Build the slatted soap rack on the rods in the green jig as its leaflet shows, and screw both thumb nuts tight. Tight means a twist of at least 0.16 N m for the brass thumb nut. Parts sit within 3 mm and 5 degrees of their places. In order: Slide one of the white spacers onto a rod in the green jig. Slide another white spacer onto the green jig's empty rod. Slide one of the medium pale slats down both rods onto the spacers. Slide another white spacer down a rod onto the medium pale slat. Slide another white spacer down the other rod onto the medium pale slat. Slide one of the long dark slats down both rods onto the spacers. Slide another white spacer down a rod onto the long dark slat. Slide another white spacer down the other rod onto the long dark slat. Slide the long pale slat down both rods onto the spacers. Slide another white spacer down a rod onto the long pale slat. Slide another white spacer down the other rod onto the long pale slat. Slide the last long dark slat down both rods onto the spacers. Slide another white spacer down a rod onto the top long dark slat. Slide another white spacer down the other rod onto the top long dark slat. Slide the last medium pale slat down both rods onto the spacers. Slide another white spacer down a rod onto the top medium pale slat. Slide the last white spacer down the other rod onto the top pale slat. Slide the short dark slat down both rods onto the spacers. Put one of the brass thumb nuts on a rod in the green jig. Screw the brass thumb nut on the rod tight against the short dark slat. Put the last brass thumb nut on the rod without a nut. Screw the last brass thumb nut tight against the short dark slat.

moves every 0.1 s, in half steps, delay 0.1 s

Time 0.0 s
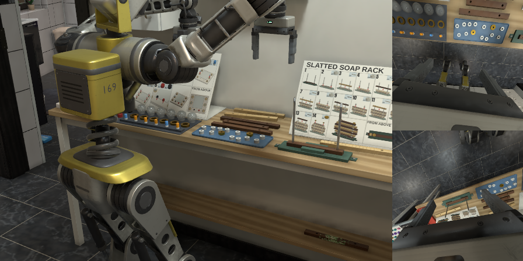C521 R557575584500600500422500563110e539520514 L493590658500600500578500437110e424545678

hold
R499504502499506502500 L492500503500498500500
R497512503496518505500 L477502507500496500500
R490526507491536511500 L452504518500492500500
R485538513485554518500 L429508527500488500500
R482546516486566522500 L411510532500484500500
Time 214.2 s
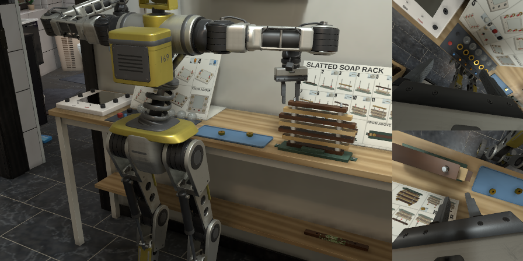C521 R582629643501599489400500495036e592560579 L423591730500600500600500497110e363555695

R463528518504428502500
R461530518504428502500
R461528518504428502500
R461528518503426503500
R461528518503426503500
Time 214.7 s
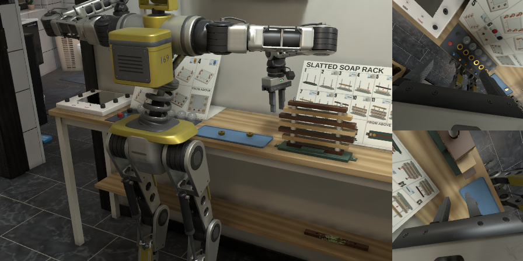C521 R572637648505600494427500432036e593561586 L423591730500600500600500497110e363555695

R461528518503428503500e502502534
R460530515501428503500e501506536
R461528518501426503500e501508536
R460528517500426504500
R461528518500428504500
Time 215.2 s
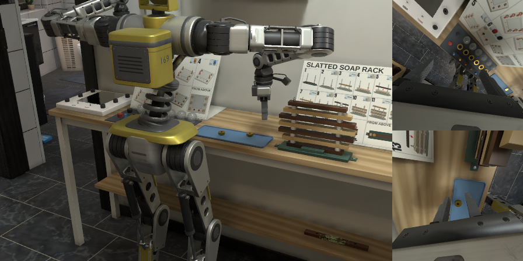C521 R561645653504600499489500401036e594563595 L423591730500600500600500497110e363556695

R460530515500428504500
R460528515500430504500
R462526516498432504500
R470522513499444502500
R481514509501462503500
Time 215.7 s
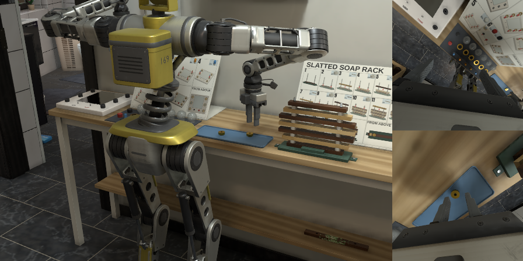C521 R550653658501600500553499415036e592567607 L423591730500600500600500497110e363556695

R489508504501478503500
R496504500500492500500
hold
hold
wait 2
R500512500
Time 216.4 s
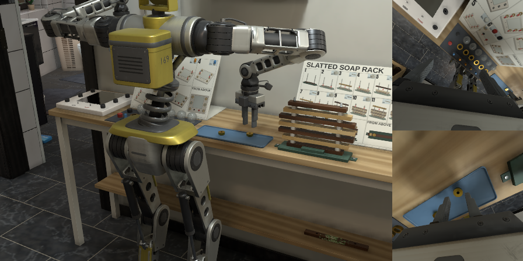C521 R548654658500600500564500423036e592568610 L423591730500600500600500497110e363556695

R500526500
R503536499e494510513
R503540499e495512511
R500530500
R500518500
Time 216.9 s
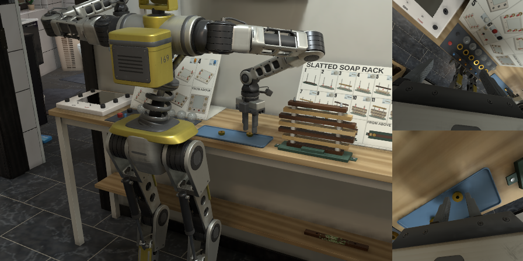C521 R548662658500600500564500423036e591571612 L423591730500600500600500497110e363555695

hold
hold
R502500501500500500485
hold
R500500500
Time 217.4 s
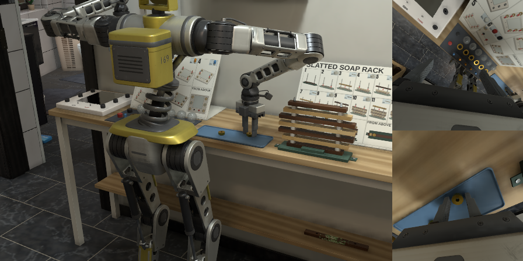C521 R549664658500600500564500423036e590572612 L423591730500600500600500497110e363556695

hold
hold
R500500500500500500493
R500500500500500500504
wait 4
R500486500
R503468499
R513446486500496500500
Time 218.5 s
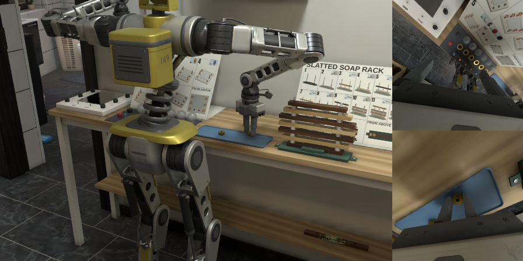C521 R549661658500600500564500423026e591571611 L423591730500600500600500497110e363556695

R524430471500492500500
R534420458500488500500
R542416451500486500500
R545416448498486499500
R545416448498484499500
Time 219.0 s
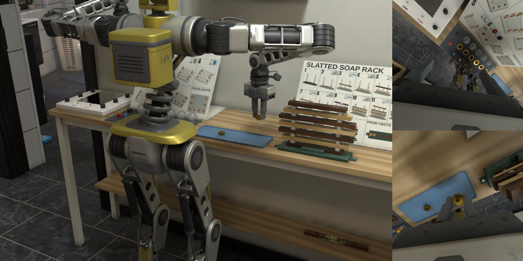C521 R557641648500600501571500430026e594561594 L423591730500600500600500497110e363556695

R545414448497484501500
R545414448497484501500
R546416446498484499500
R546420446500486500500
R550444443500486500500
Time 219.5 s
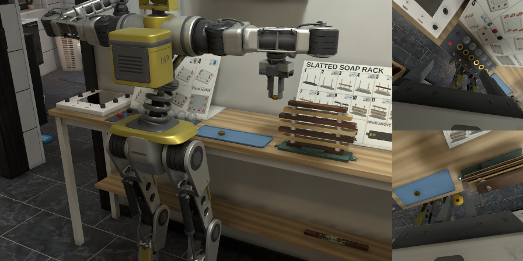C521 R569618634500600500581500441026e588558566 L423591730500600500600500497110e363556695

R552474442498486499500
R544498452498488499500
R531510466498492499500e475520469
R516510483e489512486
hold
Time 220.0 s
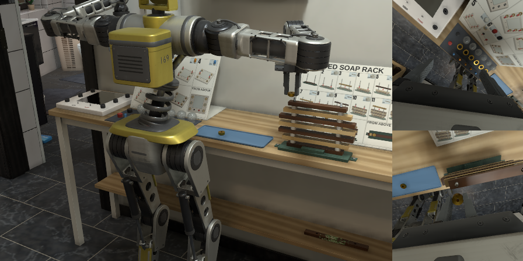C521 R580614621500600500586500450026e578563550 L423591730500600500600500497110e363555695

R500500500
R500498500
hold
hold
R507502510
R512504521
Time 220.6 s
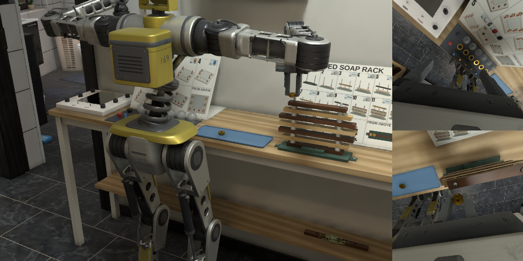C521 R580614621500600500586500449026e578563550 L423591730500600500600500497110e363556695

R513504524
R512502521
R509502515502500501500
R505502509
R501506503
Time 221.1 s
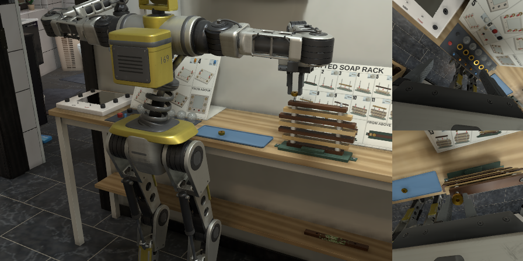C521 R584615626500600500586500449026e581561554 L423591730500600500600500497110e363556695

R499510502
R500514500
R500514500
R500508500
R500502500
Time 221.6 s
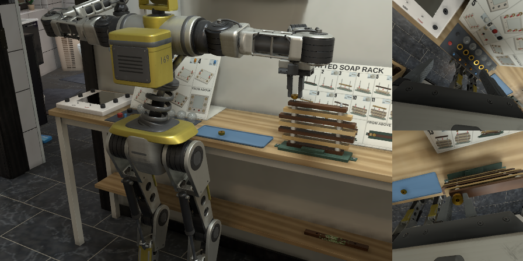C521 R584618627500600500586500449025e581561555 L423591730500600500600500497110e363556695

hold
hold
R500500500499546502500
R500500500499594502500
R500500500500610500500
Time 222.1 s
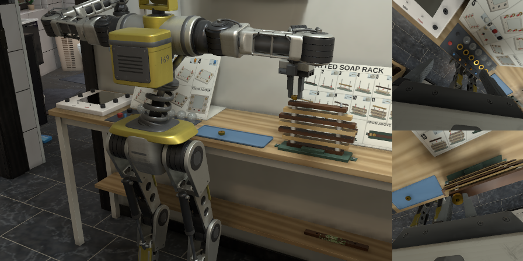C521 R584618627499600500572501430025e581561555 L423591730500600500600500497110e363556695

R500500500500610500500
R500500500500612500500
R500500500500612500500e498504499
R500500500500610500500
R500500500499610502500
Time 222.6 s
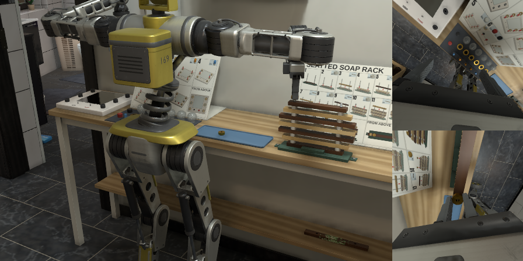C521 R584618627500600501475501403025e581560554 L423591730500600500600500497110e363556695

R500500500499612502500
R500500500498612499500
R500500500497612501500
R500500500499612502500e500506500 Le500498500
R500500500500612500500
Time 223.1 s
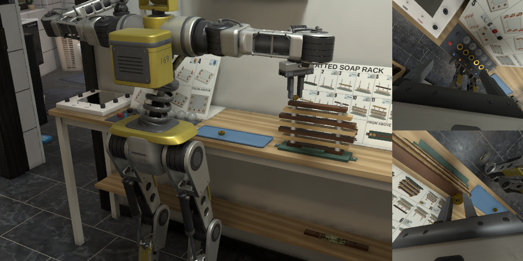C521 R584618627499600500401499485025e581561555 L423591730500600500600500497110e363556695

R500500500500610500500
R500500500500610500500
R500500500500612500500
R502500501500612500500
R502500501500612500500
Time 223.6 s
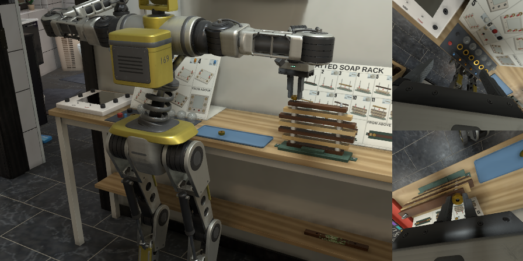C521 R584618627500600500438500579025e581560555 L423591730500600500600500497110e363556695

R502500501500612500500e500506500 Le500498500
R500500500500612500500
R500500500500612500500
R500500500499610502500
R500500500500610500500
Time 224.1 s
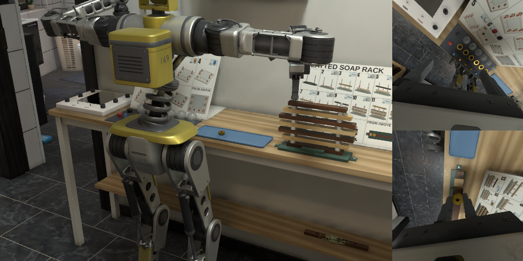C521 R584618627500600500529500596024e581561555 L423591730500600500600500497110e363555695

R500500500500612500500
R500500500499612502500
R500500500500604500500e501506503 Le500498500
R500500500500564500500
R500500500500522500515
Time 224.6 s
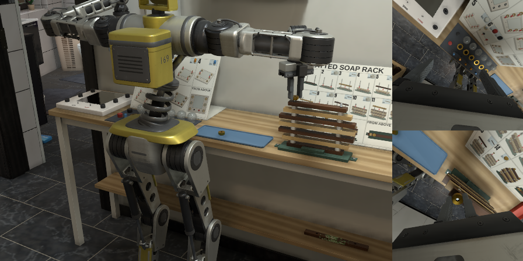C521 R584618627500600500596500529024e581561554 L423591730500600500600500497110e363555695

R500500500500504500508
hold
hold
R500500500500492500500
R500500500500454500500
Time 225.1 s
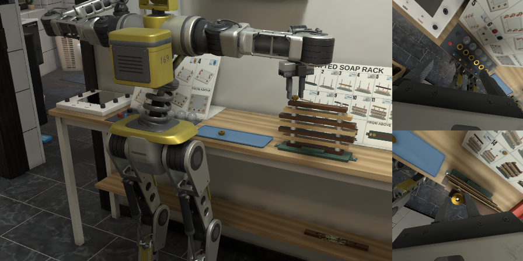C521 R584618627500600501597500525032e581561554 L423591730500600500600500497110e363555695

R500500500500412500500
R500500500500392500500
R500500500500388500500
R499500502500388500500
R500500500500390500500
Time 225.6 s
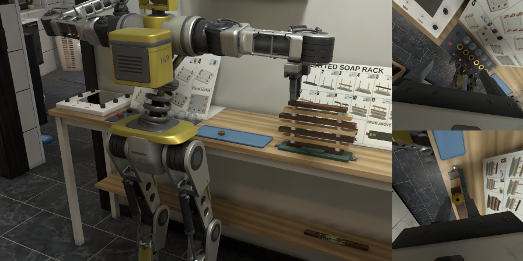C521 R584618627500600500543500590032e581561554 L423591730500600500600500497110e363555695

R500500500500390500500e498504499
R500500500500388500500
R500500500500388500500
R500500500500390500500
R500500500500390500500
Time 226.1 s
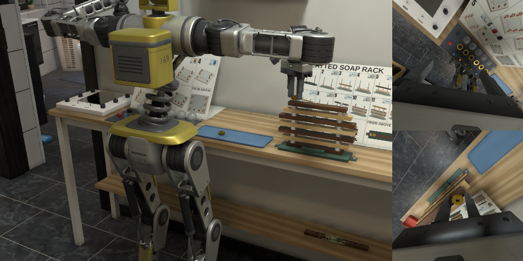C521 R584618627500600500435500576032e581560555 L423591730500600500600500497110e363555695

R500500500500388500500
R502500501500388500500e498506499
R500500500500390500500
R500500500500390500500
R500500500500388500500
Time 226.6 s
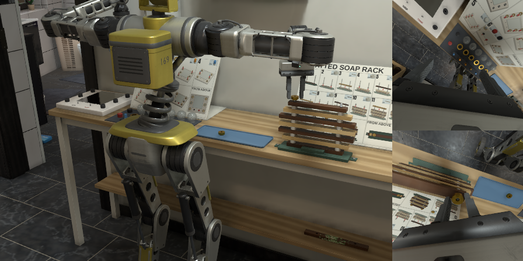C521 R584618627499600500402499480032e582561555 L423591730500600500600500497110e363556695

R500500500502388501500
R500500500502388501500
R500500500501390498500
R500500500501390498500
R500500500500388500500e500506500 Le500498500
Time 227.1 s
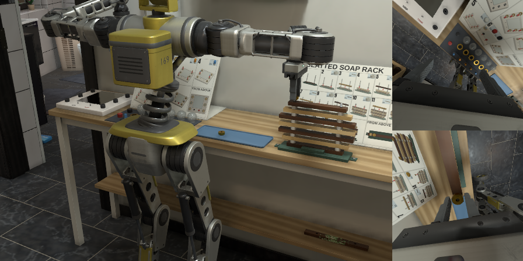C521 R584618627500600500459500409032e582560555 L423591730500600500600500497110e363556695

R500500500500388500500
R502498501500390500500
R500500500500390500500
R500500500502388501500
R500500500502396501500
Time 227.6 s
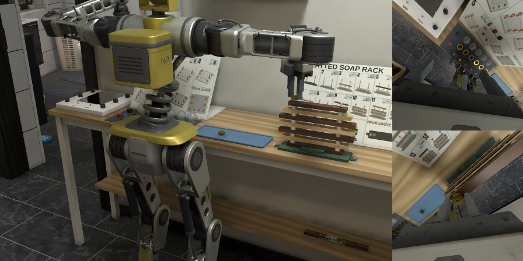C521 R584618627500600500560500420032e582561555 L423591730500600500600500497110e363556695

R500500500500436500500
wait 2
R500500500500500500500
hold
R500500500500500500488
hold
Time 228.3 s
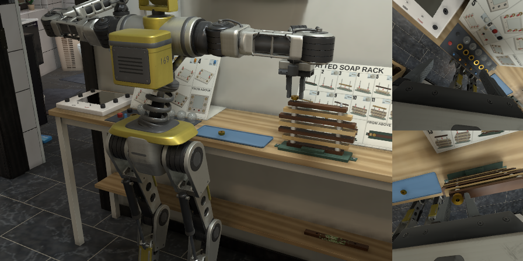C521 R584618627499600500586500449032e582560555 L423591730500600500600500497110e363556695

hold
hold
R500500500500508500500
R500500500500546500495
R500500500500588500500
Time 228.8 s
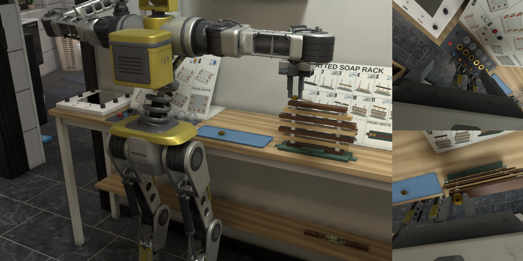C521 R584618627499600500585500447025e582560555 L423591730500600500600500497110e363556695

R500500500500608500500
R500500500500612500500
R500500500500612500500
R500500500500610500500
R500500500498610499500
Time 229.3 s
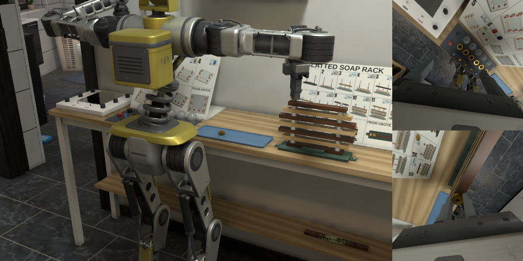C521 R584618627500600500505500400024e581560555 L423591730500600500600500497110e363556695

R500500500500612500500
R499500502500612500500e498504499
R499500502499612502500
R499500502499610502500
R499500502500610500500
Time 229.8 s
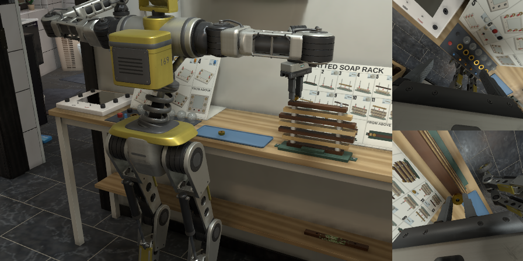C521 R584618627500600500415500447024e581560555 L423591730500600500600500497110e363556695

R499500502500612500500
R499500502500612500500
R501500503500610500500e500506500 Le500498500
R501500503500610500500
R501500503500612500500
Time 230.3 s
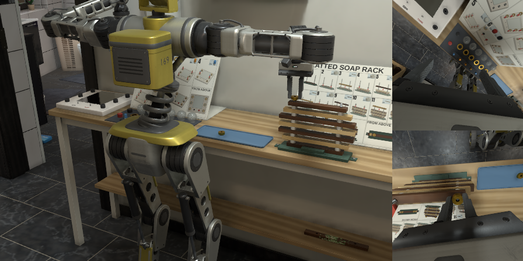C521 R584618627500600500417500556024e582560555 L423591730500600500600500497110e363556695

R502500501500612500500
R502500501500612500500
R502500501500612500500
R502500501500612500500
R502500501500612500500
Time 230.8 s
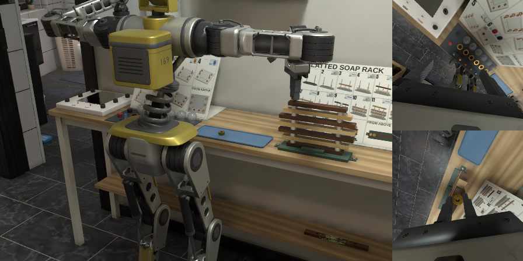C521 R584618627500600500498500600024e582560555 L423591730500600500600500497110e363556695

R502500501500610500500
R502500501500610500500e500506500 Le500498500
R502500501500612500500
R502500501500604500500
R501500498500564500500
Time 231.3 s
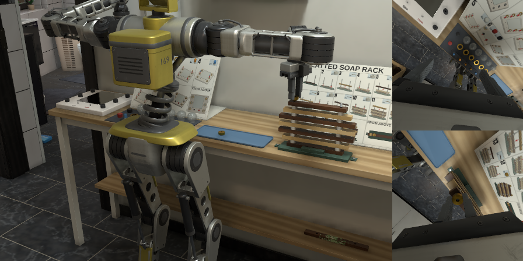C521 R584618627500600500586500551024e582560555 L423591730500600500600500497110e363556695

R501500498500522500515
R501500498500504500508
hold
hold
R499500502499492502500
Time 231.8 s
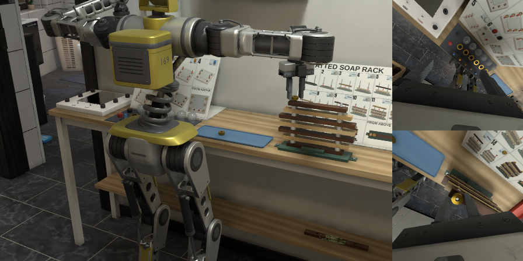C521 R584618627500600500597500524032e581560554 L423591730500600500600500497110e363556695

R500500500500452500500
R500500500500410500500
R500500500500392500500
R500500500500390500500
R500502500500390500500
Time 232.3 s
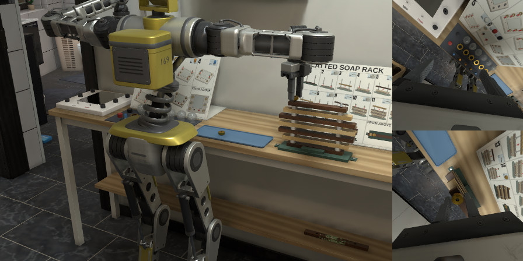C521 R584618627500600500561500579032e582560555 L423591730500600500600500497110e363556695

R500500500500390500500e500506500 Le500498500
R500500500500388500500
R500500500500388500500
R500500500500390500500
R500500500502390501500
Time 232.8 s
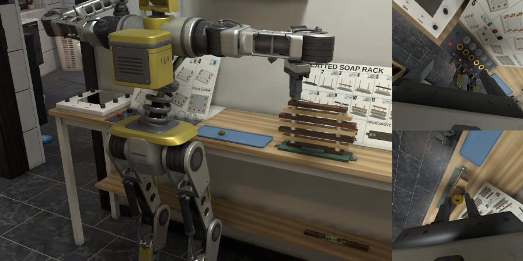C521 R584618627500600500471500596032e582560555 L423591730500600500600500497110e363555695

R500500500500388500500
R500500500500388500500
R499500502500388500500
R500500500500390500500
R500500500500390500500e498506499 Le500498500
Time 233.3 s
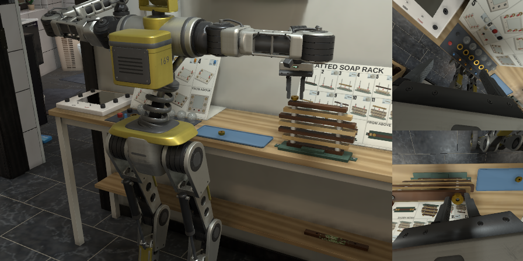C521 R584618627500600500401500511032e582559555 L423591730500600500600500497110e363555695

R500500500500390500500
R500498500503388499500
R500500500500388500500
R500500500500390500500
R500500500500390500500
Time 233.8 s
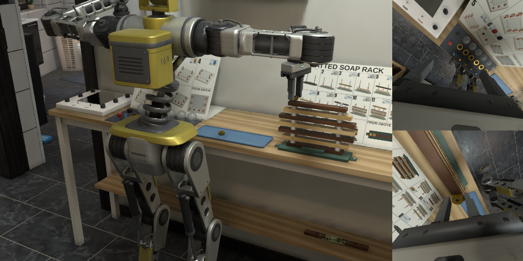C521 R584618627500600500441500419032e582560555 L423591730500600500600500497110e363555695

R501500498500388500500
R500500500500388500500
R500500500500390500500
R500500500502388501500e499506497 Le500498500
R500500500502388501500
